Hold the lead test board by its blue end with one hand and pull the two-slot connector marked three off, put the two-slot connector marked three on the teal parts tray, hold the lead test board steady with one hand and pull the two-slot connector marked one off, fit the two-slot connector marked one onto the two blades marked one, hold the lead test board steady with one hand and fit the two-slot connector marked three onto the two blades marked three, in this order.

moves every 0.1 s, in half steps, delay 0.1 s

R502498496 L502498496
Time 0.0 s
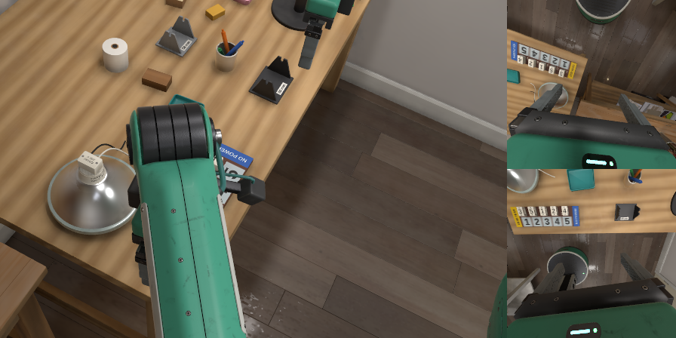C554 R553668438500600499529501596110e646608442 L499668339500600500471500404110e524627250

R503498498
R505496504500504500500
R510494515499510503500
R517494525498516504500
R525494534496522508500
R530496542496528508500e535516510
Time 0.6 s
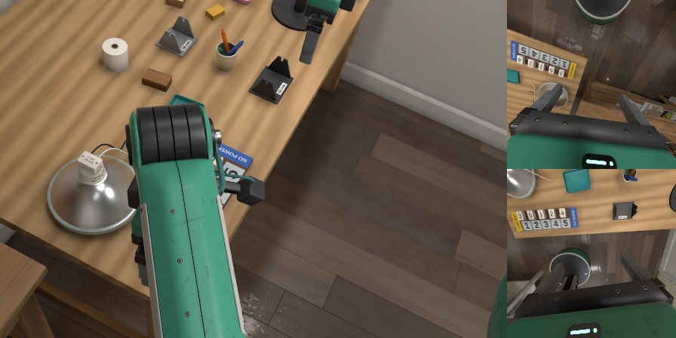C554 R556668443498600498537503593110e651611444 L499668339500600500471500404110e524627250

R536498551493534507500e540518510
R539502556491538508500e545526514
R543508558488542510500e552538516
R547516560485546510500e553546518
R547524560482548509500e553554518
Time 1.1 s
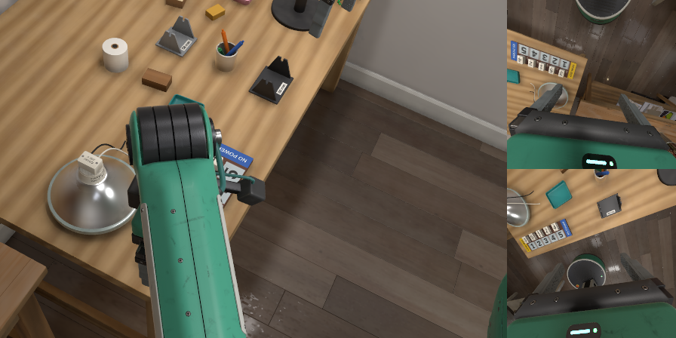C554 R565670457488599491566515574110e666620448 L499668339500600500471500404110e524627250

R544534555479548509500e548562519
R538544547477550508500e544570519
R533552538473550506500
R523560531470546505500
R512570521469544504500e518590517
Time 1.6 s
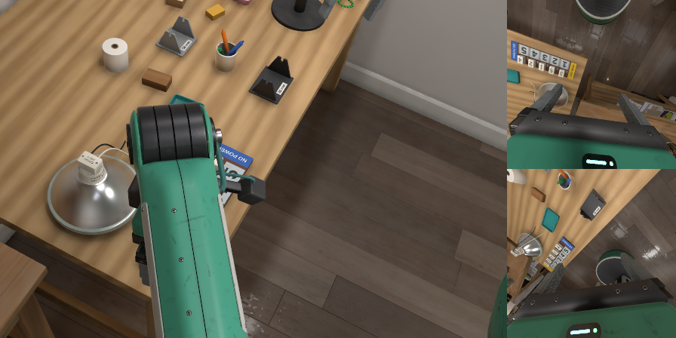C554 R575682471474594477589533532110e678640453 L499668339500600500471500404110e524627249

R498574508467542500500e504594517
R484574494466538499500e491594515
R468574480465534497500e478598514
R456570469466530496500e466598513
R445566460467526493500e453594512
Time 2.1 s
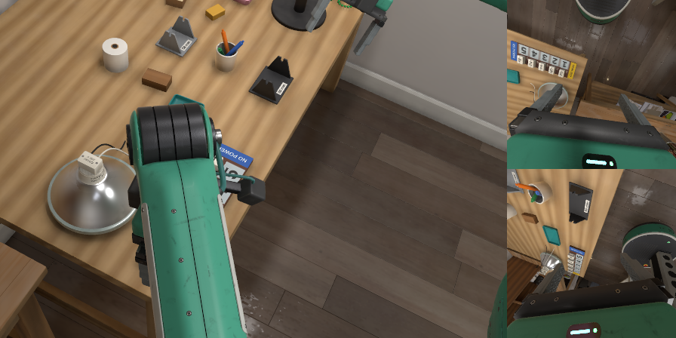C554 R571700471464585462593536491110e677659456 L499668339500600500471500404110e524627249

R434556450468522492500e441586508
R422544439470518491500e430576506
R420540433475514490500e427564502
R424528433479512490500e426550501
R426518431481510489500e427540498
